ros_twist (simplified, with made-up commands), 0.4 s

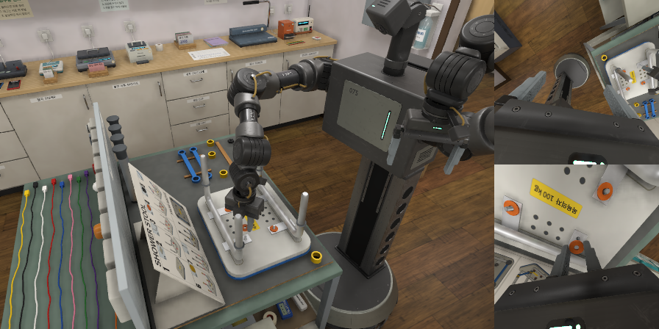R 574 -29 104, 0 0 -100, -51 86 0, 26. L 302 282 436, 0 0 -100, 64 -76 0, 110. Base. Camera 937 553 876, -43 -67 -61, -84 54 -1

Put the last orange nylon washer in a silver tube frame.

right_twist: {linear: {x: 0.005, y: 0.006, z: -0.049}, angular: {x: 0.00, y: 0.00, z: 0.00}}
right_gripper: {position: 0.001}
left_twist: {linear: {x: 0.000, y: 0.000, z: 0.000}, angular: {x: 0.00, y: 0.00, z: 0.00}}
left_gripper: {position: 0.110}
cmd_vel: {linear: {x: 0.000, y: 0.000}, angular: {z: 0.000}}
